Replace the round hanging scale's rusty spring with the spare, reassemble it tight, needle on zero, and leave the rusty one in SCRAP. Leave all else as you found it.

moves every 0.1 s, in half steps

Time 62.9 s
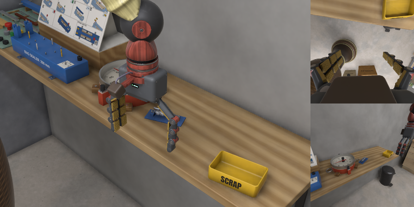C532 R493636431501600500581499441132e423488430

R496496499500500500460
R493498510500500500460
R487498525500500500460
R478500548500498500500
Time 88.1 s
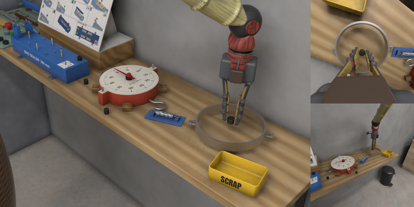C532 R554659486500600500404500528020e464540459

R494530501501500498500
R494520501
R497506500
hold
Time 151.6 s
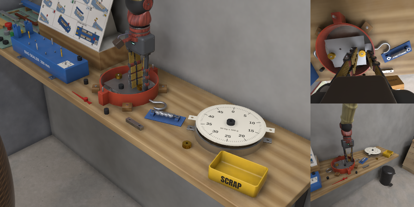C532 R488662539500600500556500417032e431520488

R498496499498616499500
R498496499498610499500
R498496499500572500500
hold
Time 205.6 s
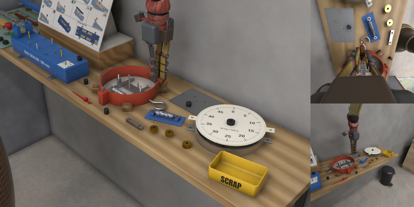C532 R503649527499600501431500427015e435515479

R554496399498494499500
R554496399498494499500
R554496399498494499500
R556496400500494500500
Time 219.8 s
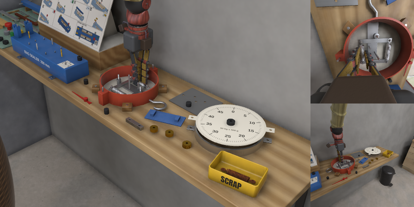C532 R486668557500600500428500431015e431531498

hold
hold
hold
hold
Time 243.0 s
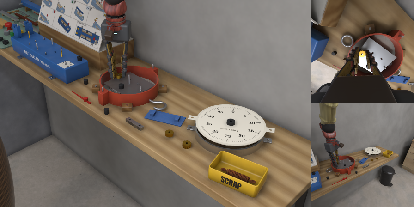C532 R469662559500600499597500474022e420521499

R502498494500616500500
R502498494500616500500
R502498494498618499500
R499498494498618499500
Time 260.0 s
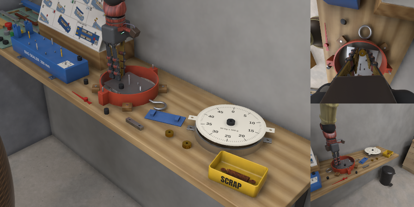C532 R469663559500600500557500582023e420521499

hold
hold
R500496497500500500500
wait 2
R500496497500546500500
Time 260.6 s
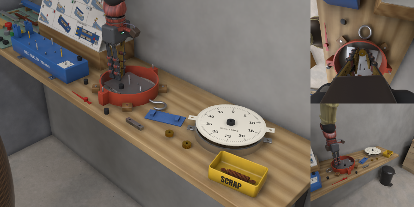C532 R469663559500600500557500582022e420521499

R500496497500592500500
R500496497500616500500
R500496497500616500500
R500496497498616499500
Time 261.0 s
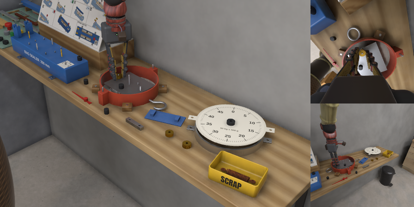C532 R468663559500600500597500524022e420521499

R500496497498616499500
R500496497498618499500
R500496497501614498500
R501496498500596497500
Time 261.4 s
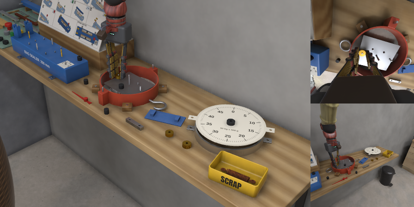C532 R468663559499600500584500445022e420521499

R501496498498576499500
R502496497500564500500
R502496497500560500500
R500496497500490500500
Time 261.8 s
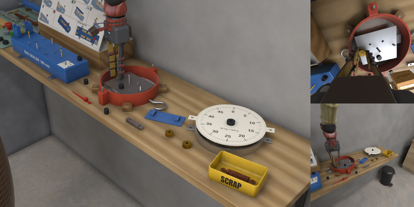C532 R468663559499600500548500412023e421521499

hold
hold
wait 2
R498498496500498500510
R498498496500498500509
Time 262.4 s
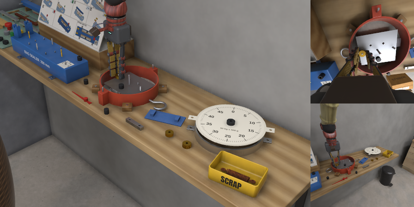C532 R469663559500600500560500420022e420521499

hold
hold
R498496496
R500496497
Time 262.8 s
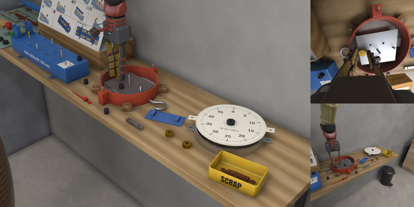C532 R468663559500600500560500420031e420521499

hold
hold
R500480497
R501462496
R509446484500496500500
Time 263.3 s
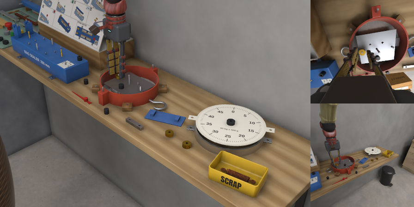C532 R468659559500600500561500420031e420519498

R517444465500486500500
R532454440500466500500
R545468419499448502500
R552486405499434502500
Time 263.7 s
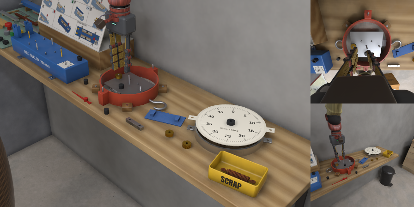C532 R474651548500600499576500435031e421512490

R555494404502428501500
R553498403500426500500
R553496403500426500500
R552496405498426499500
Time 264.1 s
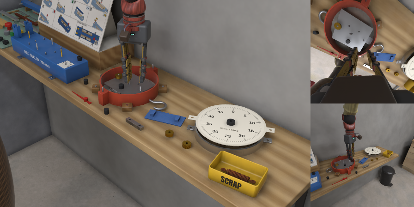C532 R486650528499600500598501481031e426509479

R550498404500424500500
R552496405500424500500
R552496405500426500500
R552498405498426499500
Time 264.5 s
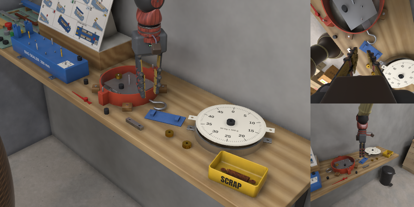C532 R497650509499600500594501534031e432508469

R549502405500426497500
R549510410501430498500
R543522418500438500500
R531536439498456499500
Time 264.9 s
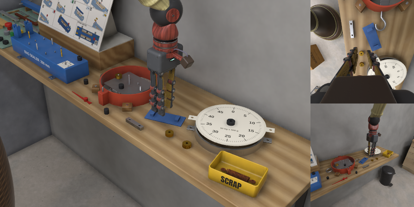C532 R507653490499600500567500574031e438510460

R518544464498474499500
R503540485
R500526497
R497510500
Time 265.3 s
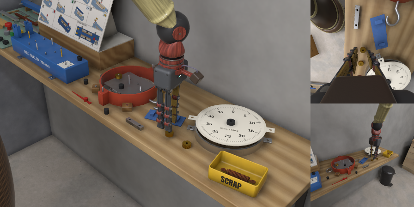C532 R510662485499600500558501581031e443515459

hold
hold
hold
R498496499
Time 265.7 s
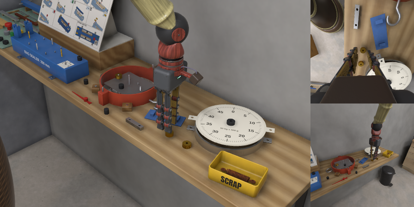C532 R510662485500600500559500581031e443516459

hold
R497496500
R496496502
hold
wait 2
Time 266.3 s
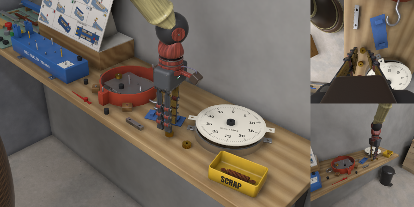C532 R510662485500600500559500581031e443516459

R497508500
R499520502500498500500
R497528500
R497524500
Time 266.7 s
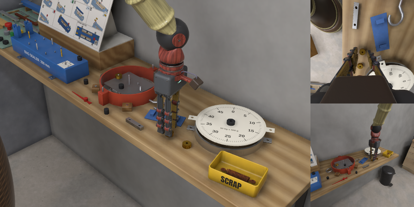C532 R510667485499600499558501582031e445518460

R496518499
R496512499
R496506499
R498500499
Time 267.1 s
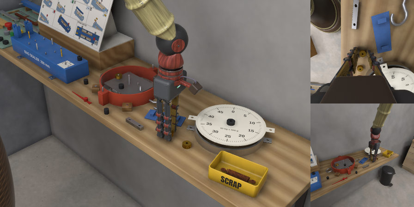C532 R510669485500600499558501582031e446520461

hold
R498496499500500500486
hold
hold
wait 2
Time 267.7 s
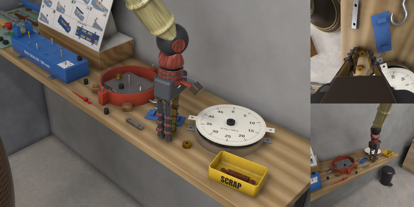C532 R510669485499600499558501582028e446521461

hold
hold
hold
hold
hold
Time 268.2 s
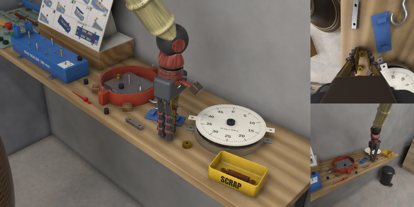C532 R510669485499600499558501582022e446521461

R497478500
R496456502501498498500
R493428510501484498500
R484414523500470500500
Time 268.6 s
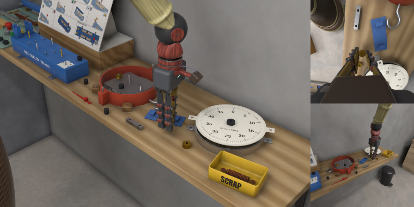C532 R509660487500600500552500585022e442515460

R477416550499456502500
R467434575499446502500
R459464593499440502500
R456484601502440501500
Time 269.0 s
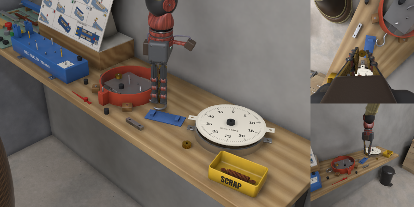C532 R502649503500600499516501599022e435508465

R454494604502440501500
R454494604503440500500
R452496603503440500500
R453498599502442501500
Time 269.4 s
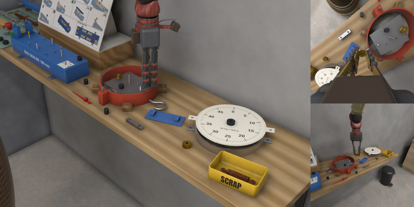C532 R494649524500600499474501596022e430510476

R458504588502454501500
R466510574502466501500
R477520547502482501500
R487526525
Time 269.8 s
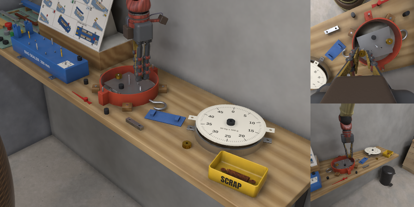C532 R487652538500600499454501589022e428514485

R495528507503500500500
R500522500503500500500
R500512497
hold
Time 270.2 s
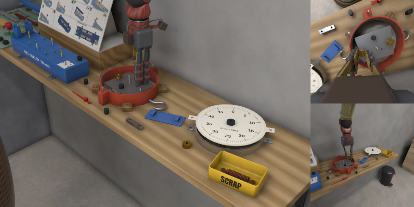C532 R487657539500600500454500589022e429517486

hold
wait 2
R498498499
R498502499
R498506499
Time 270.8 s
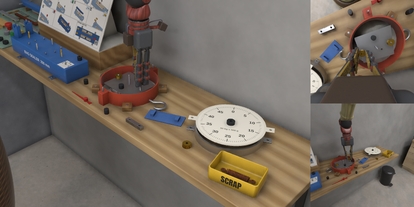C532 R487658539500600500454500589022e429517487

R498508499
R500508497
R500508497
R497510498
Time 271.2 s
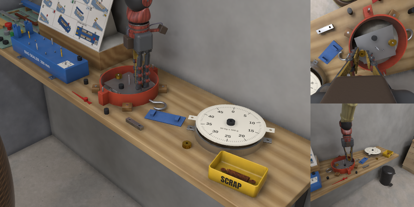C532 R488660539500600500454500589022e430518487

R498510499
R498508499
R498504499
R497500498
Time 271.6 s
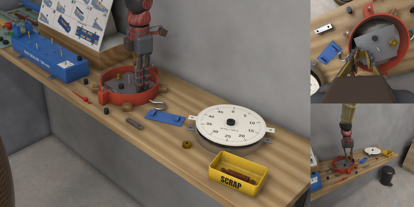C532 R488662539500600500454500589022e430520488

hold
hold
R497498498500546500500
R497498498500592500500
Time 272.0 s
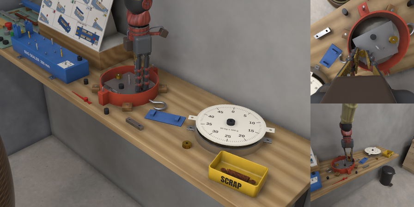C532 R488662539500600500473500596022e430520488

R497498498500616500500
R497498498500616500500
R497498498500616500500
R497498498498616499500
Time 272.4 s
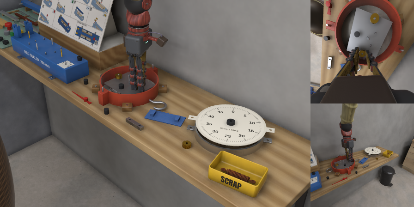C532 R488662539500600501552499585022e430520488

R497498498498618499500
R496498495500618500500
R496498495499618502500
R496498495499616502500
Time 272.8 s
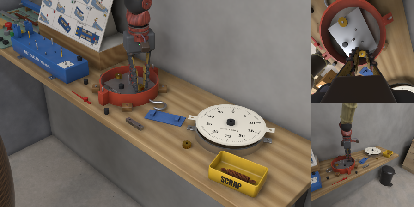C532 R488662539501600500598499519022e430520488

R496498495499616502500
R493498495500616500500
R493498495500618500500
R493498495499618502500
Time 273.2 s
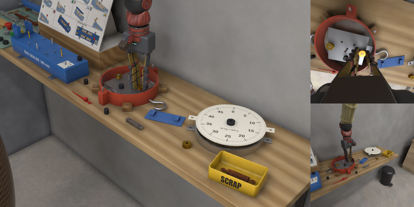C532 R488662539501600501580499441022e430520488

R493498495499618502500
R493500495499616502500
R492500497499616502500
R492500497499616502500
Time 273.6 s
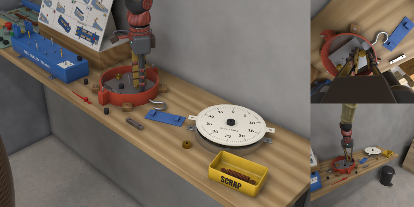C532 R488662539501600500511500401022e430520488

R492500497499618502500
R492500497499618502500
R492500497499616502500
R493500500499616502500
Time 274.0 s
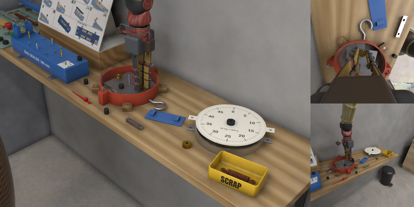C532 R488662538500600500434500425022e431520488

R493500500499618502500
R493500500500618500500
R493500500498616499500
R494500501497616500510
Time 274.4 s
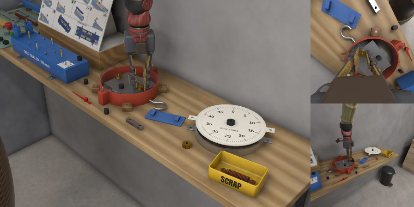C532 R488662538500600500400500498022e430520488

R494500501499616502500
R496500499500610500500
R496500499500572500500
R496500499500522500500
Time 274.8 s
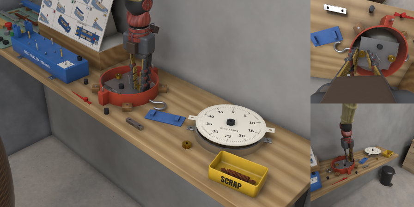C532 R487663538499600500417500556030e431520488

R497494500500458500500
R498494499502412501500
R498494499502388501500
R500496497502384501500
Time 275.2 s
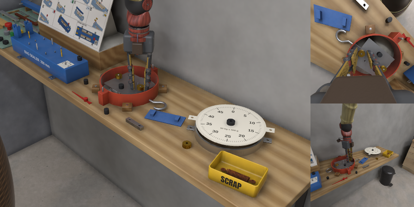C532 R487663539499600500400499499032e431520488

R498496499501382498500
R498496499502382501500
R498496499502384501500
R501496498502384501500
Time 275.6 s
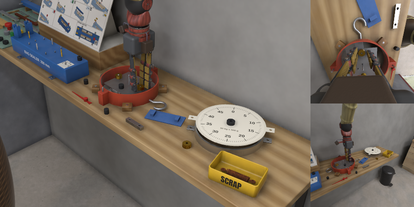C532 R487662539499600500433500426032e431520488

R500498497500384500500
R498498499500384500500
R498496499500384500500
R498496499502382501500
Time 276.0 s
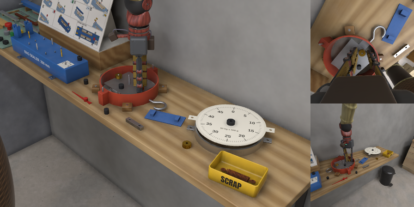C532 R488662539500600499509499400032e431520488

R498496499502382501500
R498498499500384500500
R498496499500384500500
R498496499502384501500
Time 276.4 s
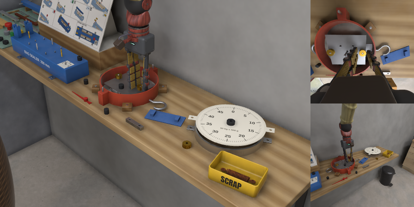C532 R487663539500600499580500440032e430520488

R498496499502384501500
R500498497500384500500
R498496499500382500500
R498496499502382501500
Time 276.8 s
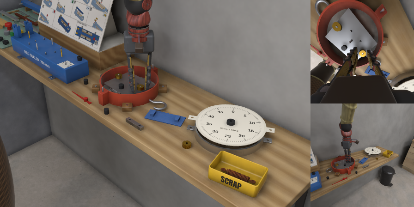C532 R488663539500600500598500518032e431520488

R498496499502384501500
R497498498502384501500
R497496498501384498500
R498496499501384498500
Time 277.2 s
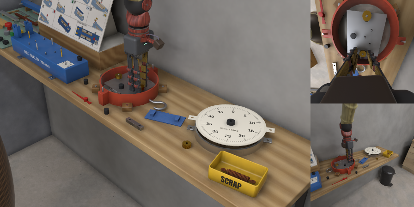C532 R487663539500600500554500584032e430520488

R498496499500384500500
R498498499500382503485
R498498499502382501500
R498496499502392501500
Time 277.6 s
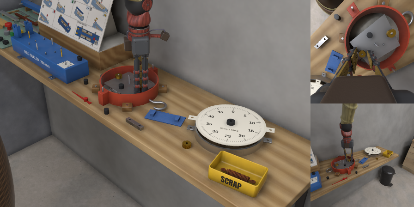C532 R487663539500600500474500597032e431520488

R498496499500430500500
R498496499500472500500
hold
hold
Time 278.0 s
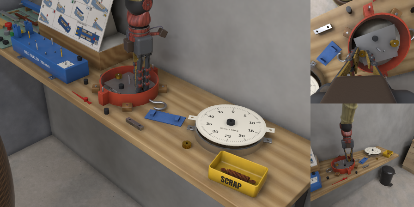C532 R488663539500600500454500589023e431520488

hold
hold
R498496499501546498500
R498496499501592498500
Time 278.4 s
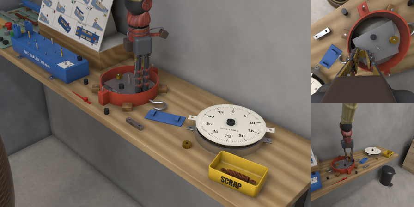C532 R488663539500600500474500596022e431520488

R498496499500614500500
R498496499500616500500
R498496499498616499500
R497496498498616499500
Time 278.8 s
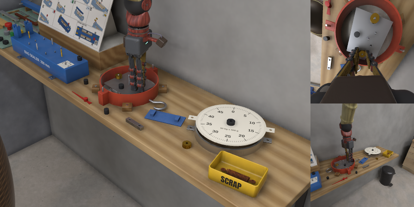C532 R488663539501600500552499585022e430520488

R498496496500616500500
R498496496500618500500
R496496495500618500500
R496496495499616502500
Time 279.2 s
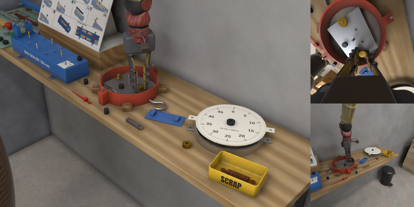C532 R488663539501600501598499519022e430520488

R496496495499616502500
R495496494499618502500
R495496494497618500500
R493496495497616500500
